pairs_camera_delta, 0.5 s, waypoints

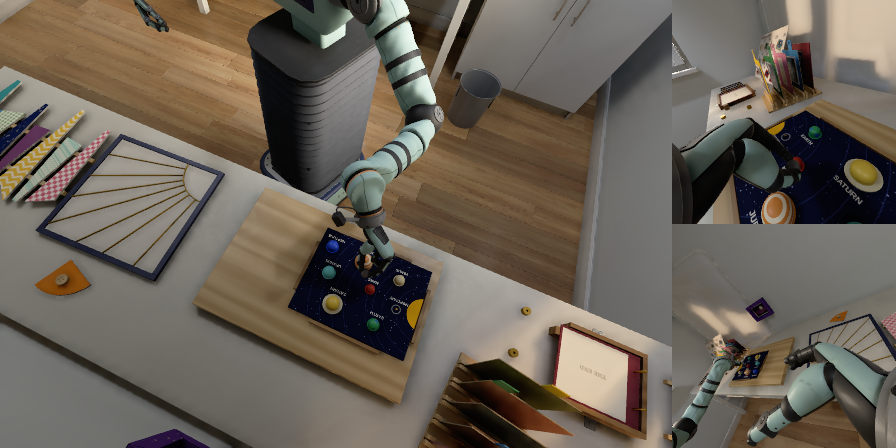R -354 -473 731, 91 38 16, -35 92 -16, 81, tips 13 -10 103, 18 89 104, 3 90 105. L 71 105 751, -34 75 57, -84 -51 17, 6, tips 12 -25 104, 14 -48 105, 6 -38 53. Base. Camera 807, 7 -43 -90

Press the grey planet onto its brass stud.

R: position x=+0 y=+0 z=+0 rotation rx=+0.0 ry=+0.1 rz=-0.1 | L: position x=+68 y=+72 z=-2 rotation rx=+0.1 ry=-3.8 rz=-8.5 grip=-6 thumb thumb_x=+1 thumb_y=-12 thumb_z=-3 index index_x=+1 index_y=+11 index_z=-4 middle middle_x=+0 middle_y=+0 middle_z=+0 | base forward=+0 left=+0 turn_left=+0.0
